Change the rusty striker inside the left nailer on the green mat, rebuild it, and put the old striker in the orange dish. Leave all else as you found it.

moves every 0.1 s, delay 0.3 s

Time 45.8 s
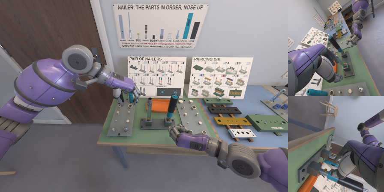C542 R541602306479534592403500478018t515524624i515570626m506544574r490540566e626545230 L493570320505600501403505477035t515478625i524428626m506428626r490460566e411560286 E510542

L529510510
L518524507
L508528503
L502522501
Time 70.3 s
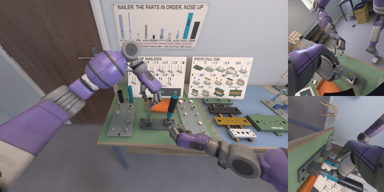C542 R541601306479534592403500478018t515524624i515570626m506544574r490540566e626545230 L512578326500600500421500562024t515473625i523434626m506434625r490460566e440556301 E510542

L500500500500549500500e535457506
L501499500500550500500e537459501
L500500501500550500500e536463498
L500500501501549500500e531468496
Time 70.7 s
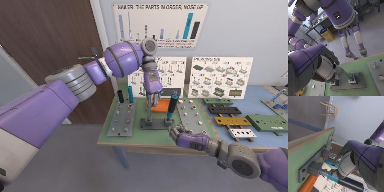C542 R541602306479534592403500478018t515524624i515570626m506544574r490540566e626545230 L512578326500600500489500599024t515473625i523434626m506434625r490460566e457536307 E510542

L500500500500536500500e522477496
L500499500500518500500
hold
hold
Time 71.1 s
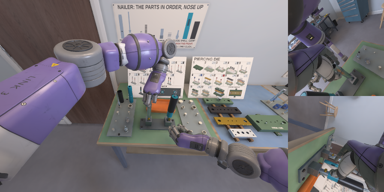C542 R541602306479534592403500478018t515524624i515570626m506544574r490540566e625545230 L512578327500600500552500585024t515473625i523434626m506434625r490460566e469523306 E510542

Lt500498500i500501500
Lt500494500i500506500m500505500
Lt500494500
Lt500495500i500506500
Lt500495500i500506500m500505500
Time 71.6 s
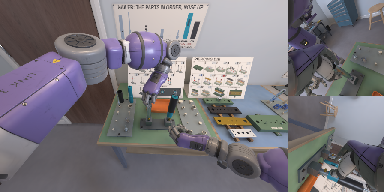C542 R541602306479534592403500478018t515524624i515570626m506544574r490540566e626545230 L512578327500600500556500583023t515472625i523434626m506434625r490460566e470522306 E510542

Lt500500499i500501499m500505500
Lt500498499i500503499m500501500
Lt501490497i499505498m500502498r500500499
Lt502483495i499508498m500504497r500500497
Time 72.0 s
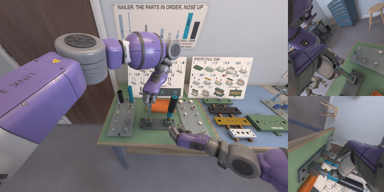C542 R541602306479534592403500477018t515524624i515570626m506544574r490540566e626545230 L512578327500600500555500583013t515468625i524440626m506439626r490460566e470522306 E510542

Li499507498
Lt501487496m500505498r500500497
L500500499500493500500t501487496i498508497r500500497
L500500499500482500500m500506497
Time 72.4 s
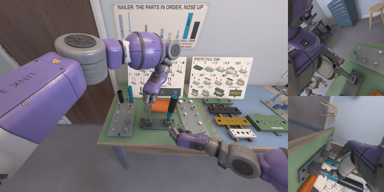C542 R541602306479534592403500477018t515524624i515570626m506544574r490540566e626545230 L512578327500600500555500583011t515466624i524441626m506440625r490460564e469522306 E510542

L500500500500474500500r500500497
L500500501500472500500t502486496r500499497e486500502
L500500500500465500500t504486496
L500500500500455500500t505485495m499508497r500499497
